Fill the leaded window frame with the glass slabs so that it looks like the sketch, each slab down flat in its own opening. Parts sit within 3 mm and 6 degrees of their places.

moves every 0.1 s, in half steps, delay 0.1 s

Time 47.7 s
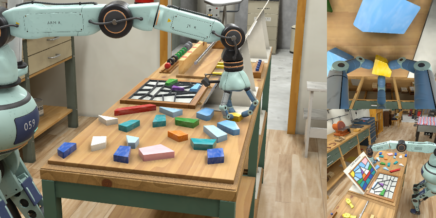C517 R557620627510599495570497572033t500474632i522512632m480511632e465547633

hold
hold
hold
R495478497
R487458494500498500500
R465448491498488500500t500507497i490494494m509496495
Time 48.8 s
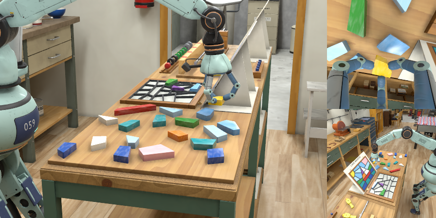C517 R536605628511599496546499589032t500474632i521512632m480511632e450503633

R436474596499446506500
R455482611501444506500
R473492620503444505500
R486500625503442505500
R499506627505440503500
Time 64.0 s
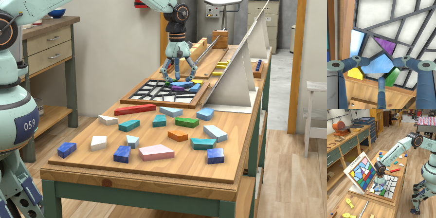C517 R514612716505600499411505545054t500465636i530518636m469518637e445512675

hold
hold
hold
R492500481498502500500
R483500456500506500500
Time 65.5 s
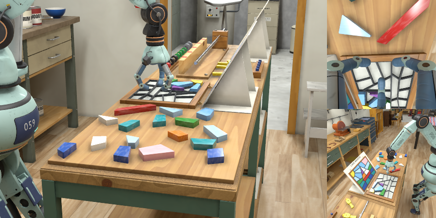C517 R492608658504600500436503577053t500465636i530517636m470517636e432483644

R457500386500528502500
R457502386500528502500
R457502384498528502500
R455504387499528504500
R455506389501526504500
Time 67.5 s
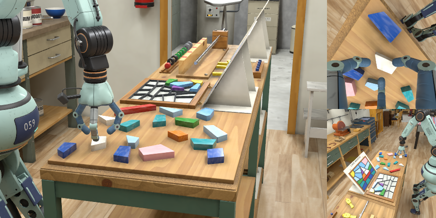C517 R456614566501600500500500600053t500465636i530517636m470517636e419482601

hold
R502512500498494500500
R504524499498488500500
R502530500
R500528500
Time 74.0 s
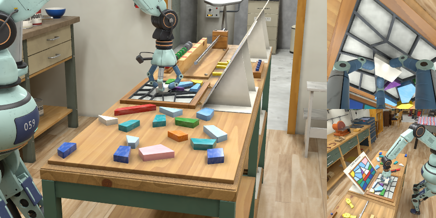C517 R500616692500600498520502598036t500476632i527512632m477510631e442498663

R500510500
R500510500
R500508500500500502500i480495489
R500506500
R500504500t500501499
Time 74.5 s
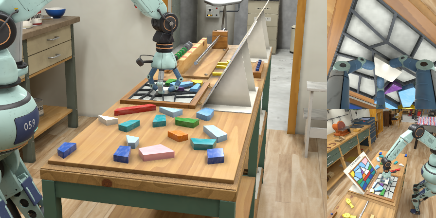C517 R500619692499600499520502598036t500476632i527512632m477510631e443500663

R500502500
hold
hold
Ri486495493m511499496
R500498500t500501500i495499498m503500499
R500494500t500499500i501501500m499501500
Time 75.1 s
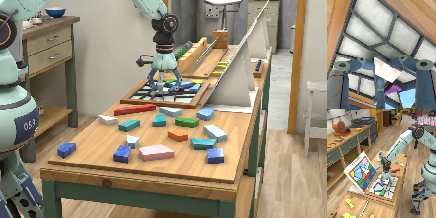C517 R500619692499600499520501598037t500475632i527512632m477510632e443500663

R500492500t500496500i503502501m497502500
R500486500t500494501i505503504m495503501
R500482500t500494502i504504504m495505502
R500480500i500502500
R500480500t500497501i498501498m499503501
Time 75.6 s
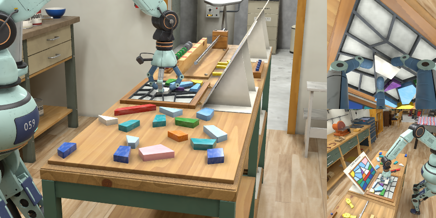C517 R500616692499600499520501598049t500469633i531515636m472514633e441498662

R500484502
R500490502t500499500i499501499
R500496500
hold
hold
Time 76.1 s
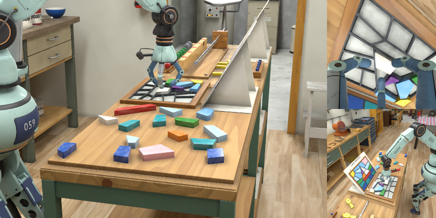C517 R500613692499600499520501598050t500467634i529516634m472516634e441497662

hold
R504498481500508500500t500502499i498499499m502499499
R506498458500520500500t500506498i493496497m507496497
R511496431500534498500t500502499i497498499m503498499
R513496412500544498500t500506497i492495496m508496496
R513494404500552498500t500498501i498499500m502499500
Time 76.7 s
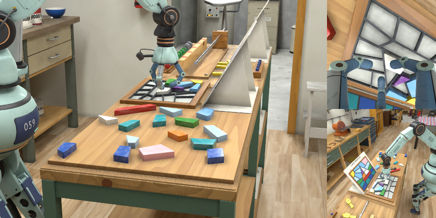C517 R502612681500600499538501593040t500471632i524514632m476514632e441494655

R513494400500558500500t500502499i494497498m506497498
R515494401500560500500t500498501i504503502m496502502
R515496401500560498500
R513496404500556498500i505503502m495503502
R512498408500550498500
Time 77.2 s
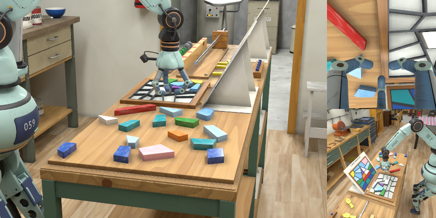C517 R506611654500600500580500560040t500471632i524514632m476514632e441492641

R513502422498540500500
R510508439498530500500
R505514464500518500500
R501516485500508500500
R501510496
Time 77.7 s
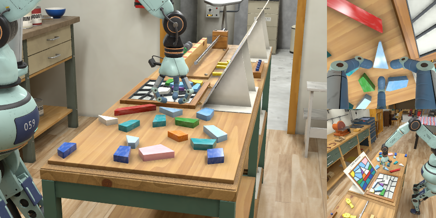C517 R508613638500600500594500534042t500470632i525515633m475515633e443494635

R502504498
R500502500500502498500
hold
hold
hold
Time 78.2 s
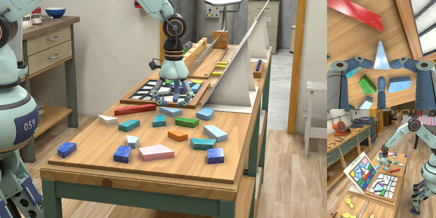C517 R508614638501600500595499533042t500470632i525515633m475515633e443494635

R500510498
R498522498
R498526500
R500524500
R500518500
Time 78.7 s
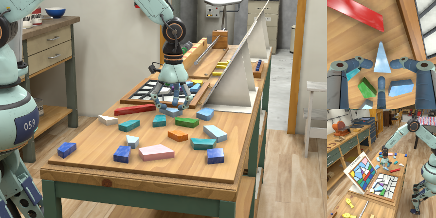C517 R508618638501600500595499533042t500470632i525515633m475515633e445497635

R500510500
hold
hold
hold
Rt500506500i496497500m504497500
hold
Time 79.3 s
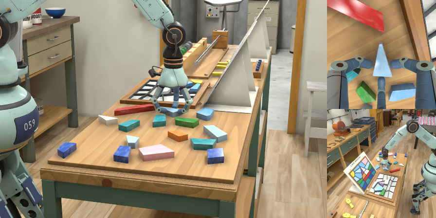C517 R508620638501600500595499533041t500472632i525514633m475514633e446497635

Rt500505500i496497500m504497500
Rt500503500i496498500m505498500
Rt500500499i497498498m503499498
Rt500504497i492495495m508496495
Rt500508495i487493491m513493491
Rt500509495i486493492m513492492
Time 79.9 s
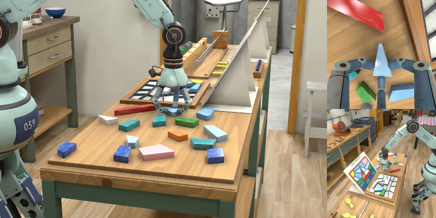C517 R508620637501600500595499533032t500476632i521512632m479512632e446497635

hold
hold
R503480505498500500500
R506460519498502500500
R510450549500522500500
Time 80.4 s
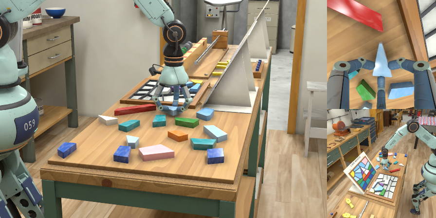C517 R509616639501600499595499532032t500476632i521512632m479511632e444495636

R513454577500546500500
R516464593500558500500
R517478597500562500500
R516486593502564500500
R516490589502564500500
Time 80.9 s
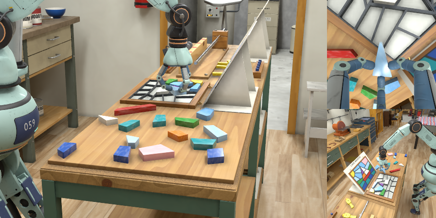C517 R513607663501600499598499481032t500476632i521512632m479511632e443495647

R516492589500564500500
R518492588500566500500t500509494i487492491m512494493
R517494586502564500500
R518496590502564500500
R516502593500564500500
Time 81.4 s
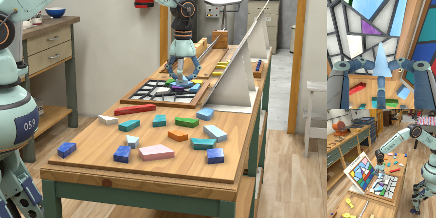C517 R517605687500600499569499428032t500476632i521512632m480511632e446503659

R517510595500562498500
R514520581502552498500
R512528561502538498500
R509526535502522500500
R504522518502510500500
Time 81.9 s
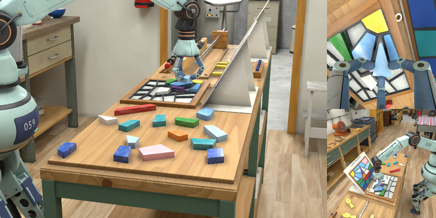C517 R521611706500600500534499406032t500476632i521512632m480511632e450515670

R501512504
hold
R500500500
hold
hold
R500500500500502500500
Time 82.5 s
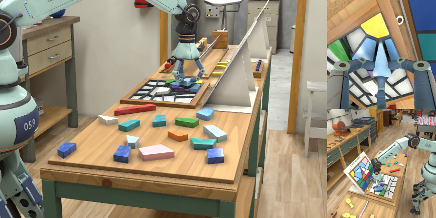C517 R521612707501600500532500405032t500476632i521512632m480511632e450516670

hold
hold
hold
R500504498i487491491
R500510498502498498500
R500512500504498497500
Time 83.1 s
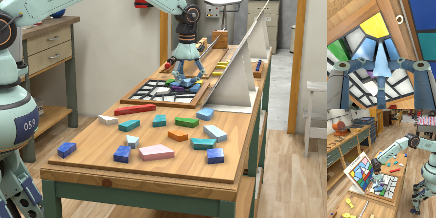C517 R521614707501600500532500405032t500476632i521512632m480511632e450516670

R500510500
R500510500
R500510500t500510494i487491491m511493494
R500508500
hold
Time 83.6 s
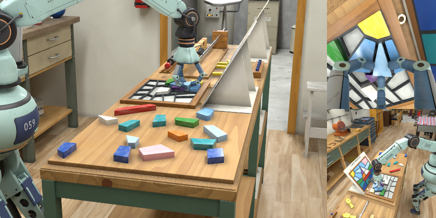C517 R521616707502600502532501405032t500475632i521511632m480511632e450517670

hold
R500500500
hold
Rt500508495i489492492m509494495
Rt500504498i495496497m504498498
R500498500t500499500i501500500m499500500
Rt500497500i502502500m498502500
R500496500t500496500i503502500m497502500
R500490500t500497500m497502500
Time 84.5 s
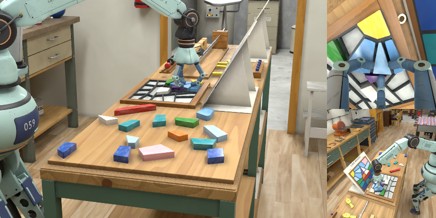C517 R521616707502600502532501405036t500473632i523512632m478512632e450517670

R500484500i502501500m498502500
R500482500i501501500
R500480500
R500482500
R500488500
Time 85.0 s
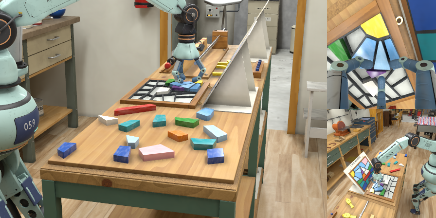C517 R521611707502600502532501405040t500471632i525514632m476514632e449515669

hold
hold
hold
R494500479t500495503i504503503m495503503
R486500452500498500500t500495502i504503502
R479498423500494500500
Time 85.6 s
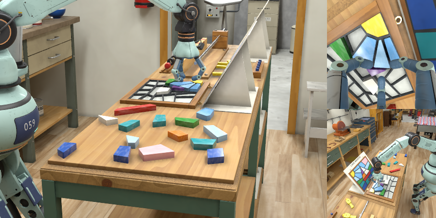C517 R520611704502600502533501405045t500469634i527515634m474515633e448511667

R472496402500492500500
R467492386500490500500
R464490383498488500500
R464488379498488500500
R464486379498488502500
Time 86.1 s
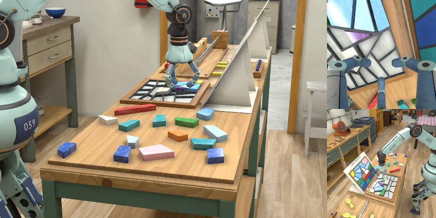C517 R512609675502600502541500409051t500466634i529517634m471517635e443495651

R464484381498488502500
R464486381498488502500
R466490380498488500500
R466496378498486500500
R464500381498486502500
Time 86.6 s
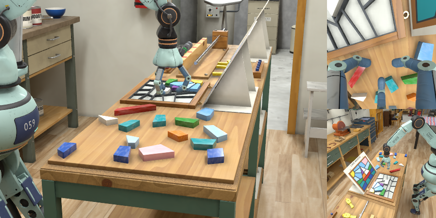C517 R502606642502600501552500414051t500466634i529517634m471517635e436486635

R464502379498486502500
R466504378498488500500
R464506381498488500500
R464506379496486501500
R466506378496486501500
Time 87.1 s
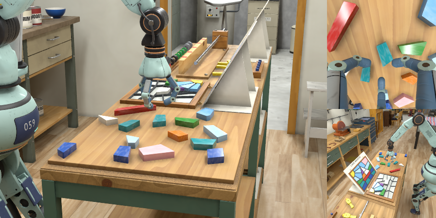C517 R492607608501600501562500422051t500466634i529517634m471517635e431484620

R464508381498488502500
R464510379498488502500
R466510380498488500500
R466512378498490500500
R466512382498490500500
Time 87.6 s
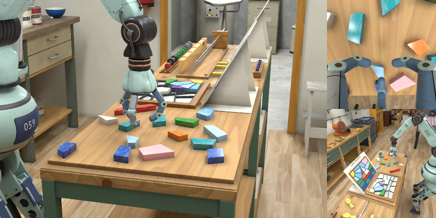C517 R482610575500600500571500430051t500466634i529517634m471517635e429487605

R468512390498490500500
R472510408498492500500
R477510427498494500500
R486508452
R493506473
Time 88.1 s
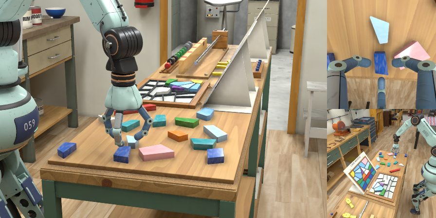C517 R474613550500600500576500435051t500466634i529517634m471517635e427493593

R498504488
R499502496
hold
R500500500
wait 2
R498512500
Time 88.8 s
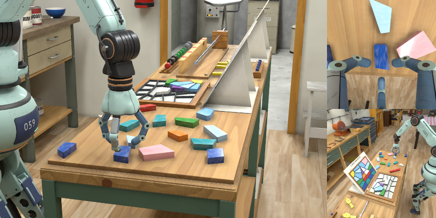C517 R474613547500600499576499435051t500466634i529517634m471517635e427493592

R498524500500498498500
R498530500
R498528500500500500500
R500520500
R502510500
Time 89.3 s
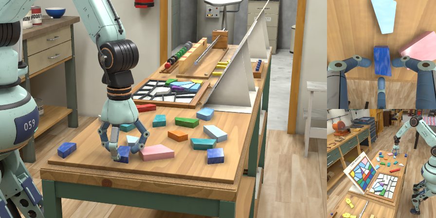C517 R473620547500600499577499436051t500466634i529516634m471517635e429497590

R500504500
Ri501501501
hold
Rt500500501
Rt500506499i496498499m504498498
Rt500505498
Rt500504498
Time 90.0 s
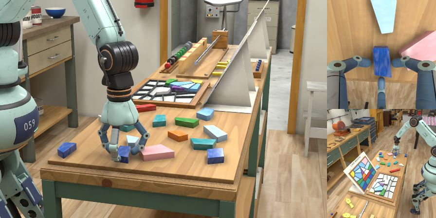C517 R473620547501600499577499436046t500469634i527515634m473516634e429497590

Rm504498499
Ri499500499m505497499
Rt500501500
Rt500506500m505497500
Rm499500500
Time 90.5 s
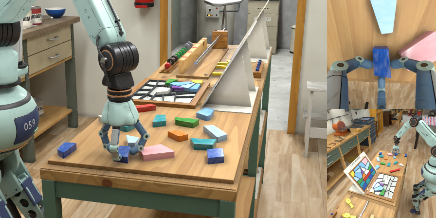C517 R473620547501600499577499436039t500472633i525515633m478513633e429497590

Rt500501499i497498499m502499499
Rt500504497i490494496m508495495
Rt500508495i485491492m514492491
Rt500507496i488493494m511494494
hold
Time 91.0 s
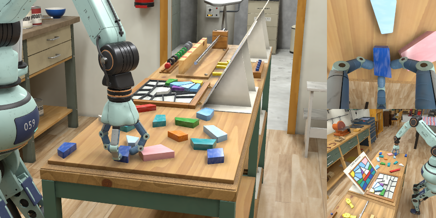C517 R473620547501600499577499436036t500474633i525515632m480511632e429497590

Rm509496495
hold
hold
R500480508
R500460522
R505450556
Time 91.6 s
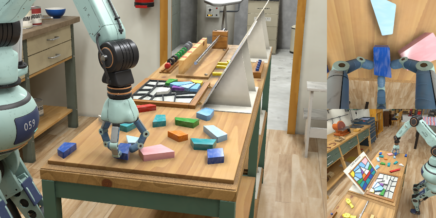C517 R473616549501600499577499436035t500474632i525515633m480511632e428494592

R508450592t500508496i488492493m510496495
R511458616t500509495i486491492m512496494
R510470624500502502500t500510494i485490490m513495492
R509478629t500511494i484489490m513494492
R510480631
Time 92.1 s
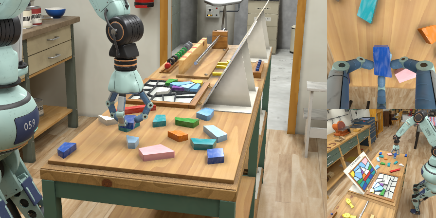C517 R476606580500600498576499435035t500474632i525515633m481511632e424481610

R511480628
R511480628502502500500
R509482629
R510484631
R512488630
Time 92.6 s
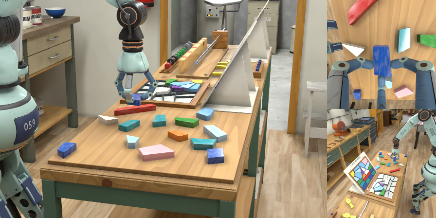C517 R478601615501600498576498435035t500474633i525514633m481511632e421475626

R510492631
R510494631
R512496632502502500500
R512502630
R512506634m513495493
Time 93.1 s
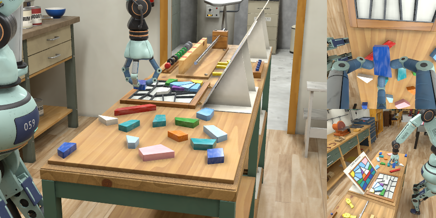C517 R481600651501600498575498434035t500474633i525514633m481511632e422476640

R512510630
R512512632504502499500
R512514630
R510516633
R510518633
